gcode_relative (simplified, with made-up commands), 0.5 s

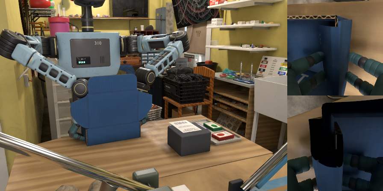R 440 -90 872, 7 0 -100, -2 100 0, 3, tips 19 -11 106, 19 7 104, -19 7 105, -19 -11 105. L 436 103 912, 8 -33 -94, -1 94 -34, 36, tips 19 27 120, 19 -24 122, -19 -23 120, -19 24 118. Base. Camera 1385 -195 1290, -91 34 -24, 35 94 -1

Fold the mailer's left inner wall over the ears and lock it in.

T1 G91 G1 X0.1 Y-0.4 Z-0.1 A0.0 B0.0 C0.0 S0.0
T2 G91 G1 X-0.4 Y4.0 Z-8.6 A4.6 B-0.1 C0.1 S25.7
T2 M100 (thumb) 0.0 -5.3 -5.0
T2 M100 (index) 0.0 8.9 -7.1
T2 M100 (middle) 0.0 8.2 -6.2
T2 M100 (ring) 0.0 -6.1 -5.6
